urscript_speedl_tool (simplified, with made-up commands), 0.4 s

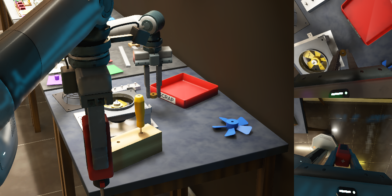R -96 420 685, 1 100 0, 23 0 -97, 42. L 0 698 1533, -1 100 -1, 98 1 17, 26. Base. Camera 777, -1 42 91, 100 3 0

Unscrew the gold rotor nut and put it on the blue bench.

right: speedl(in_tool([0.000, 0.000, 0.000, 0.00, 0.00, 0.00]), a=5)
right: rq_move(193)
left: speedl(in_tool([0.005, 0.028, 0.103, 0.00, 0.00, 0.00]), a=5)
left: rq_move(255)
set_base([0.000, 0.000, 0.000])
